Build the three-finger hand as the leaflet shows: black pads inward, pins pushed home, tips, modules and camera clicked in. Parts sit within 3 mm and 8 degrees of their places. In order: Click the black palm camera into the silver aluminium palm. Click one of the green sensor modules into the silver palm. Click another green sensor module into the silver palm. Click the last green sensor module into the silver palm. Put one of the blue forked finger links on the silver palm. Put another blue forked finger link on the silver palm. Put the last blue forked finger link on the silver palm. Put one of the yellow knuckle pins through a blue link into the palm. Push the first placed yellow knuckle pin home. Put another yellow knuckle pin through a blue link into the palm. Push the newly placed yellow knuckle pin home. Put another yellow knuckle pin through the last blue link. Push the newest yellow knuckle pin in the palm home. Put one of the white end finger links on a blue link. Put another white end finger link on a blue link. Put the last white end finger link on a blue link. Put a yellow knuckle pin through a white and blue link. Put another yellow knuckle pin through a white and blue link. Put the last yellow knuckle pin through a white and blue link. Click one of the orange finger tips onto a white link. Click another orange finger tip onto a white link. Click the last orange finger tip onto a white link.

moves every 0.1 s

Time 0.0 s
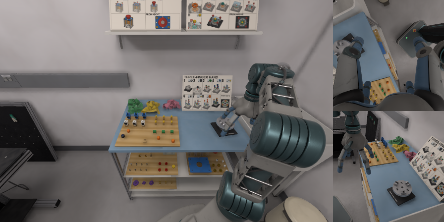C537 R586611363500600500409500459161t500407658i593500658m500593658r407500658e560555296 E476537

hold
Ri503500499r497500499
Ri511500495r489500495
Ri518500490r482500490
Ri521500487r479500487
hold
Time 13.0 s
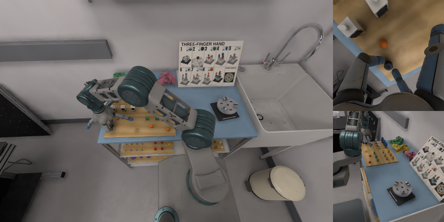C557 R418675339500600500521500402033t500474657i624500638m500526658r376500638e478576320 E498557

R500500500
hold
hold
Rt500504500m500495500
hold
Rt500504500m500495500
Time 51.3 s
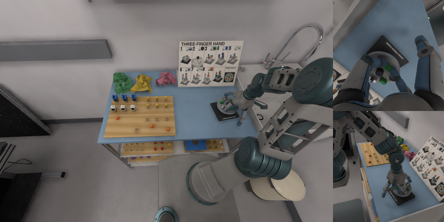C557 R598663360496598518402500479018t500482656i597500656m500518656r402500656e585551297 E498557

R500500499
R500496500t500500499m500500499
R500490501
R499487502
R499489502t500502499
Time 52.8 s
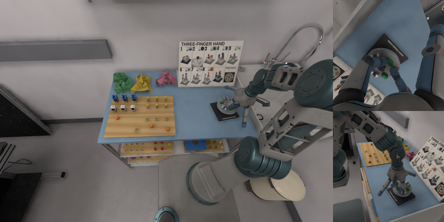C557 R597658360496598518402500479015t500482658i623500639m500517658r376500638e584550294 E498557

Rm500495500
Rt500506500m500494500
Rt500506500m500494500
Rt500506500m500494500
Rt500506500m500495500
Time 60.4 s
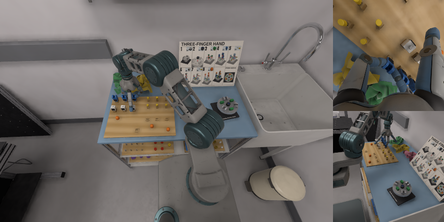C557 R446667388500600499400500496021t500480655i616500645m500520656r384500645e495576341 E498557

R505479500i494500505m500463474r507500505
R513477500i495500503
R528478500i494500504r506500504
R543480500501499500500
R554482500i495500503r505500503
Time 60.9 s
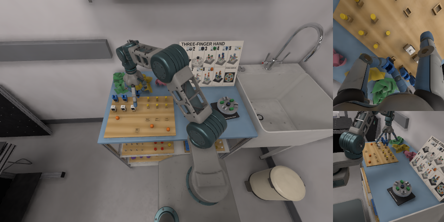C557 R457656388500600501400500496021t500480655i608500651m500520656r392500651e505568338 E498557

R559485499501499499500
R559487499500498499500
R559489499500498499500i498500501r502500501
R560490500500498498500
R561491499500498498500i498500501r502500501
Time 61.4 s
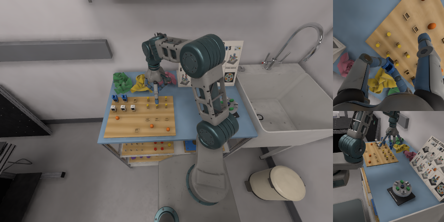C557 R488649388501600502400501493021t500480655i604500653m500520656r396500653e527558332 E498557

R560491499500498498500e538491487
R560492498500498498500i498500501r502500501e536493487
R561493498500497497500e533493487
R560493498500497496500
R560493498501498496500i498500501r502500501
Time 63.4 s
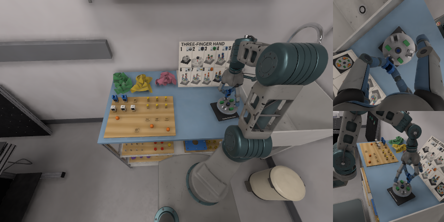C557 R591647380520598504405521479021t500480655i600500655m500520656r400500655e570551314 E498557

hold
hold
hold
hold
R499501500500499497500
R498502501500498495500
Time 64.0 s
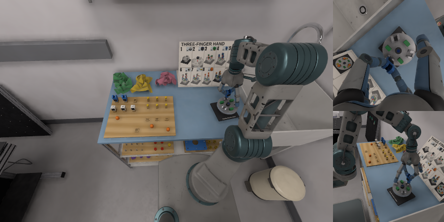C557 R591647380522598504405522478021t500480655i600500655m500520656r400500655e570551314 E498557

R497502501500498496500
R497503500
R497503499
R497502499
R498501499500500502500
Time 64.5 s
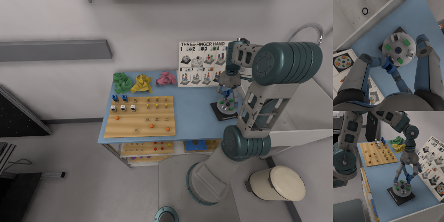C557 R590649380525597505406525477021t500480655i600500655m500520656r400500655e569551315 E498557

R500501500499500504500i499500500m500463473r502500500
R503502501498500507500
R504502501498500509500
R505503501498500510500i498500501r502500501
R505503501498500509500
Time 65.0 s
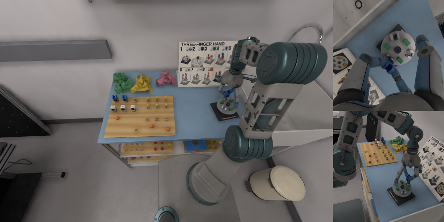C557 R591650380514599502404514476021t500480655i599500655m500520656r402500655e573552316 E498557

R505504501498500507500
R504504500499500505500
R503505500500500504500
R502505500
R501505501
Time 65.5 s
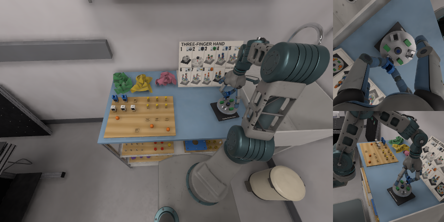C557 R592652381505600500403505476021t500480655i597500656m500520656r403500656e576554318 E498557

R500504500
R500503500
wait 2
Rt500518490m500469479
Rt500507497m500487494
Rt500499500m500501500
Rt500499500m500502500
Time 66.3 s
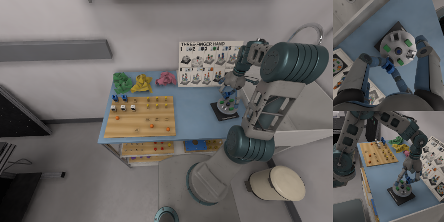C557 R593653381505600500403505476024t500478656i597500656m500521656r403500656e577554318 E498557

hold
R500499501
R499490500
R499482500m500499499
R495481501m500498499
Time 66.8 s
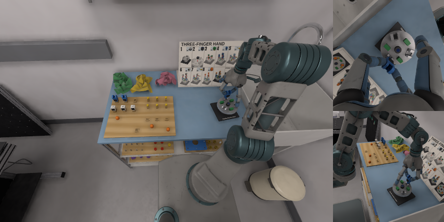C557 R592648381505600501403505476026t500478656i597500656m500523656r403500656e576553317 E498557

R489486502
R476492505500498500500
R462495506500496500500
R449498507499492500500m500497499e484500504
R441500507499488500500t500501499
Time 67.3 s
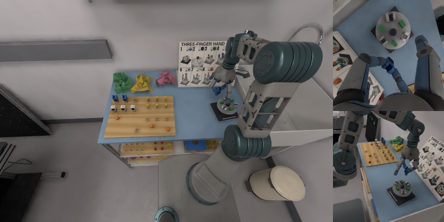C557 R574645384505600500405505468026t500478656i597500656m500522656r403500656e570552316 E498557

R438501506499485500500
R436502506498483501500
R436503506498483501500
R437504505498483500500
R437505503498482500500
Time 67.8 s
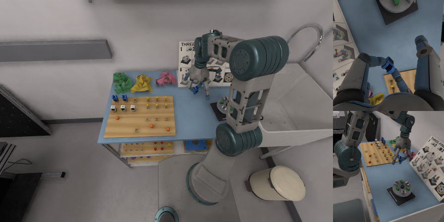C557 R540647386505600499419504441026t500477655i597500656m500522656r403500656e557553322 E498557

R437505503497482500500
R437505503498482501500
R437505502498482501500
R437505501499483501500
R437506501500483502500m500497499
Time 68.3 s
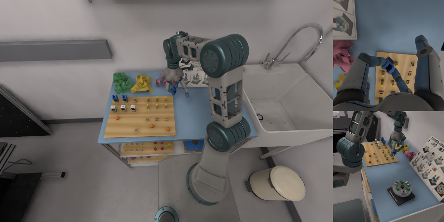C557 R507650387505600497443501418026t500477655i597500656m500522656r403500656e539557331 E498557

R437507501500482502500
R437507501500482502500t500502499
R437507500501482503500
R437507500501482503500
R438506500501483503500t500502500
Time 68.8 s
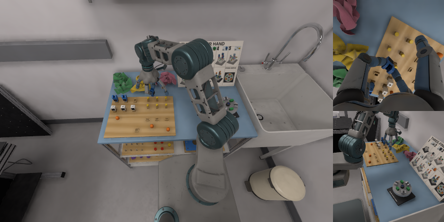C557 R474653388503600498472499404025t500478655i597500656m500522656r403500656e519564337 E498557

R437507500501483502500
R437508499502483502500
R438508499501484502500
R443508500501487501500
R449509501501491501500t500502499e462528505
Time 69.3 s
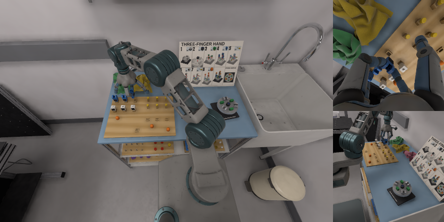C557 R442657387501600499500499400025t500478656i597500656m500522656r403500656e496575340 E498557

R459508500501495501500
R470508501501497501500
R482509501
R492510500
R499506501m500496499
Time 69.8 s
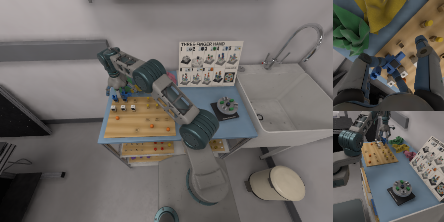C557 R431662387500600500504500400025t500478655i597500656m500522656r403500656e485584341 E498557

hold
R500501500
hold
R500500500m500497499
hold
R500496500
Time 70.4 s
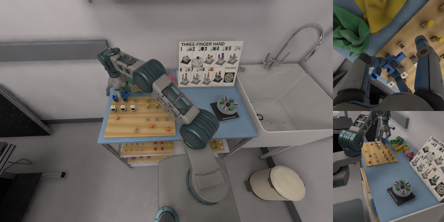C557 R431662387500600500503500400025t500478655i597500656m500521656r403500656e485585341 E498557

R500488500
R500480500
R501476500
R500478500t500502499m500496498
R500482500
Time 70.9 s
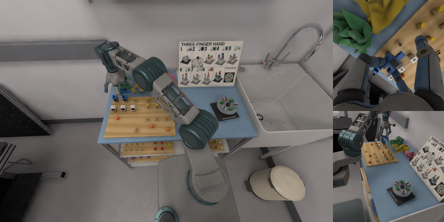C557 R431653388500600501503501400025t500478655i597500656m500522656r403500656e485582340 E498557

R500488500
R500494500
hold
hold
Rm500497498
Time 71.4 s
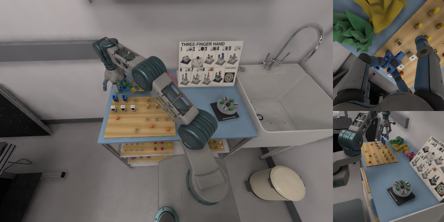C557 R431650387500600500503500400025t500478655i597500656m500521656r403500656e485581340 E498557

R502500500
R512499498500501500500
R524498496500503500500
R536498495499506500500
R541500494499508500500
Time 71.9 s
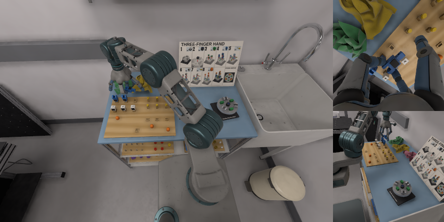C557 R442650386500600500497500400025t500478655i597500656m500522656r403500656e493575339 E498557

R544501494499511500500
R546500493500514500500
R547500493499515499500
R547501493499515499500
R546501493499515499500
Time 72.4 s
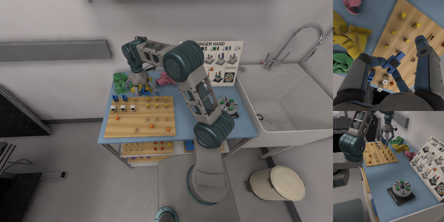C557 R466651382500600500472500404025t500478655i597500656m500522656r403500656e513564334 E498557

R547501493499516500500
R546501493499516500500
R546501494499515499500e533491490
R546501493500514499500
R547501493500515499500m500496499
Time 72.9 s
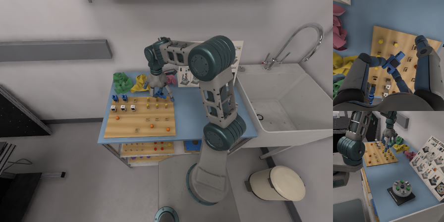C557 R490651379500600500447500415025t500478655i597500656m500522656r403500656e530558329 E498557

R546502493500515500500
R546503493499514500500
R547503493499514500500
R547503493500514500500
R546504493500514499500
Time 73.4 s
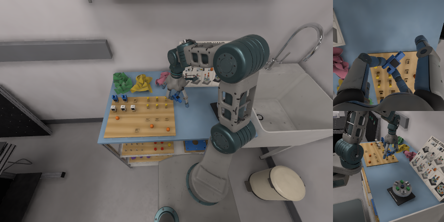C557 R515653375500600500426500432025t500478655i597500656m500521656r403500656e546553322 E498557

R545506493500514499500
R545508494500514500500
R544511494500512500500
R539517494500509500500
R530522495500505500500
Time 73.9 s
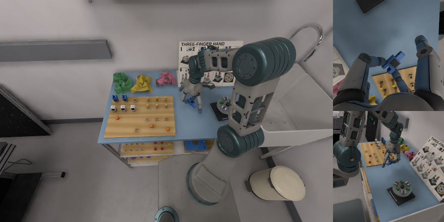C557 R536659372500600500414500449025t500478655i597500656m500521656r403500656e557552317 E498557

R517522497
R507518499500501499500
R501510500
hold
R500500500
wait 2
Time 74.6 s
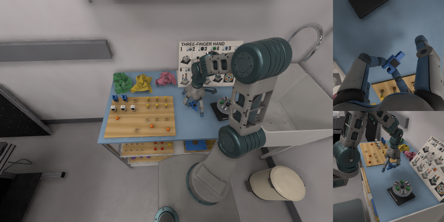C557 R540666371500600500413500450025t500478655i597500656m500521656r403500656e557553320 E498557

hold
R500502500
R500505500
R500506500
R500505500
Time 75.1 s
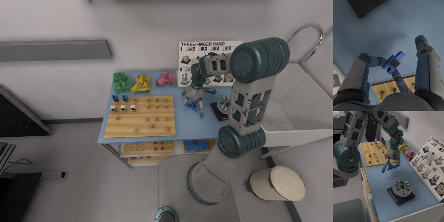C557 R540668371500600500413500450025t500478655i597500656m500521656r403500656e557554321 E498557

R500503500
hold
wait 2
Rm500497498
hold
hold
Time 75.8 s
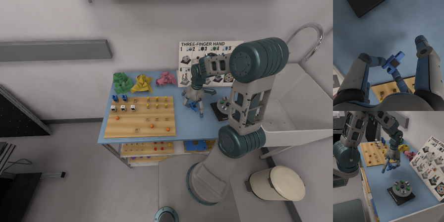C557 R540668371500600500413500450025t500478655i597500656m500522656r403500656e557554322 E498557

Rt500499501i525500483m500498500r474500483
Ri520500488m500497499r480500488
R501494500500500501500i512500493r487500493
R503485499t500502499i498500502m500497499r502500502
R510476495503499505500i495500503r506500504
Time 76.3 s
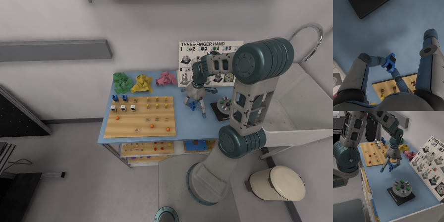C557 R540664371499600500413499450025t500477656i613500647m500521656r387500647e558553319 E498557

R520472490508498511500i497500502m500498500r502500501
R529472485514499515500i498500501
R532475482519501516500i496500502r503500502
R531479481523504516500m500497499r505500503e535495431
R531483480524505515500i497500502e530498434
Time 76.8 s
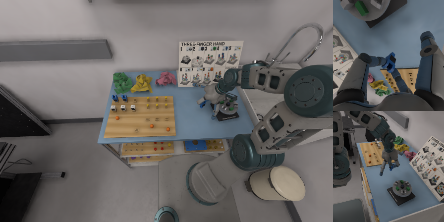C557 R555651364475591532414493450025t500477656i608500650m500521656r391500650e576548290 E498557

R532486480524506513500e524500443
R531488482524506512500e518500455
R531490483524507511500e516502467
R533491484525509511500e518506477
R535493485524512509500e520510486
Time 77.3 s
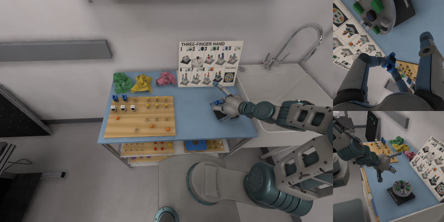C557 R571644356466562570409496460025t500477656i607500651m500521656r393500651e586549269 E498557

R535496489523516506500e520515493
R538499495518515503500e521520496
R544502500512511501500e522523496
R545506504506506501500e525521501
R540513509e527522508
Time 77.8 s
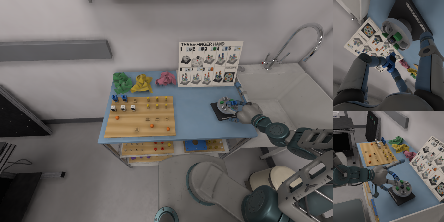C557 R593644356479543588403500477025t500477656i607500651m500521656r393500651e596558266 E498557

R528518510501501500500
R513519506
R503513502
R500507501
hold
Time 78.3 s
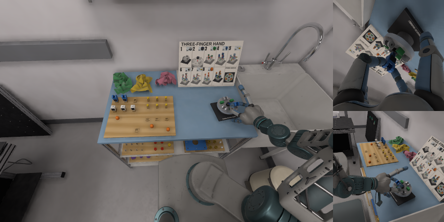C557 R598651358480542589403500478025t500477656i607500651m500521656r393500651e604565271 E498557

hold
hold
R499499501495500499500
R498497503489500498500
R497495506485500497500
R498495506482500496500
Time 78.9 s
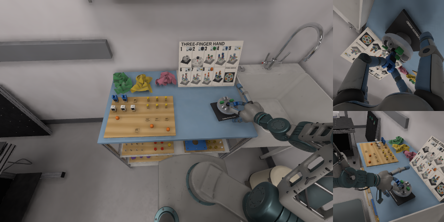C557 R597650359481553582403499477025t500477656i607500651m500521656r393500651e598558270 E498557

R499495507480500495500
R498494507480501495500
R497494507481501495500
R498495507483500495500
R499497505487500496500
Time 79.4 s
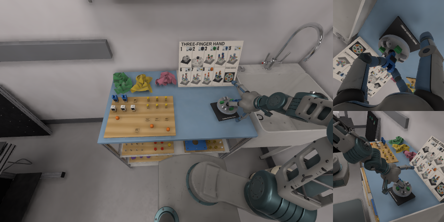C557 R596648362486579560402500478025t500477656i607500651m500521656r393500651e589551271 E498557

R499498504491500498500
R498498502495500499500
hold
hold
hold
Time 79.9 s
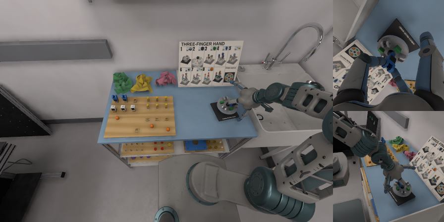C557 R596648363488584553402500478025t500477656i607500651m500521656r393500651e588551273 E498557

R500504500498500500500
R500506501495500499500
R500507502493500498500
R500505503492499498500
R500502502489499498500
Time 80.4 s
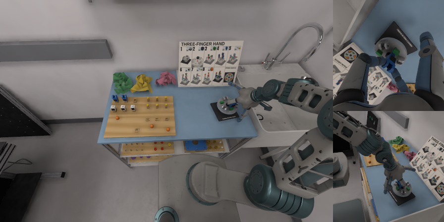C557 R596650363490589545402500478025t500477656i607500651m500521656r393500651e588551277 E498557

R500500503486500497500
R499499503484500496500
R499499503483500496500
R499499503483500496500
R499500503483500496500
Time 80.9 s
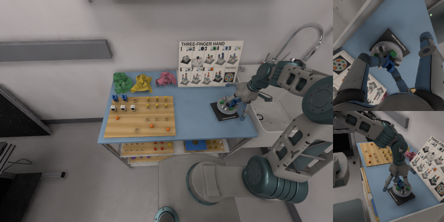C557 R596650364495598519403500478025t500477656i607500651m500521656r393500651e587553289 E498557

R499500503483500496500
R499499503485500496500
R499498502488500497500
R500495501492500498500
R500490501
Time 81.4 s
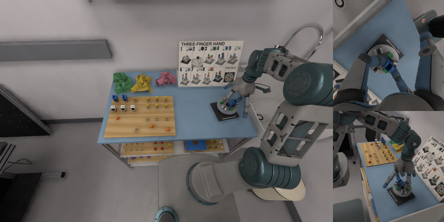C557 R596649364500600496402499478025t500477656i607500651m500521656r393500651e585555301 E498557

R500487501499500499500
R499491500
hold
hold
hold
R500499500t500504498i501500499m500494497r499500499
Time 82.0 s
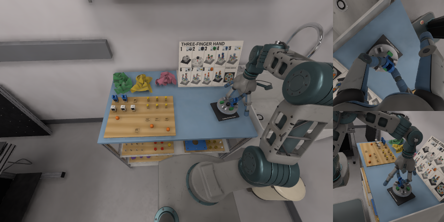C557 R596646364501600495402500478025t500477656i607500651m500521656r393500651e585555301 E498557

Rt500513494m500481490r498500499
R500494500t500521488i499500500m500468480r500500501
R500489501t500524486i495500503m500464476r504500503
R499491506501500499500i494500504r506500503
R497498512503500497500i494500503m500465475r501500500
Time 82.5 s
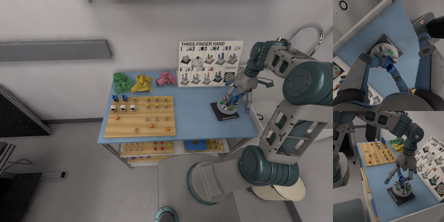C557 R596643366502600496402501478021t500480655i603500653m500519656r396500653e584554301 E498557

R492502521505500494500t500522487i494500503r502500501
R487501526506499492500r504500502
R487499526507499492500e488504508
R489498522507499493500
R494501515505500495500i498500501r503500501
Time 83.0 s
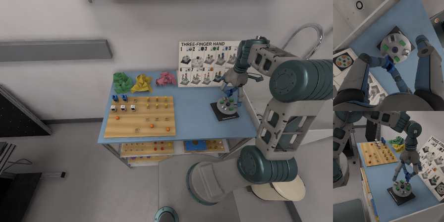C557 R591643378514599507404515478021t500480654i599500655m500519656r400500655e579556306 E498557

R497505510503500497500
R500509505
R501510501
R501507500
hold
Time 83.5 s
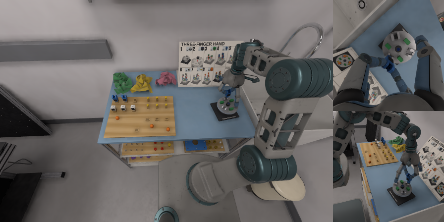C557 R591647380516598508404517478021t500480654i597500656m500519656r402500655e578557308 E498557

R500500500
hold
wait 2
R500501500500499501500
R500502501
R500503500500499501500
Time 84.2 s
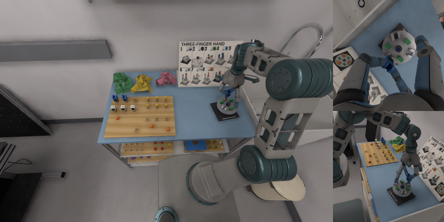C557 R591647380515599509404516477021t500480654i597500656m500519656r402500655e578557308 E498557

R498503500
R497502499
R497502499500500501500
R498501500500500503500
R501501500499500505500
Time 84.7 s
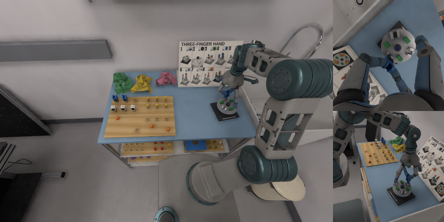C557 R590648380512599509404514477021t500480654i597500656m500519656r402500655e579557308 E498557

R504502501498500508500
R505503501498500510500
R506503501498500509500
R505504501498500508500
R505504501499500507500
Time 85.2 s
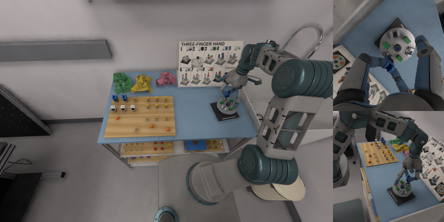C557 R592650381498600505403499477021t500480654i597500656m500519656r402500655e585559310 E498557

R504504500499500505500
R502505500500500503500
R501505501
R501505500
R500504500
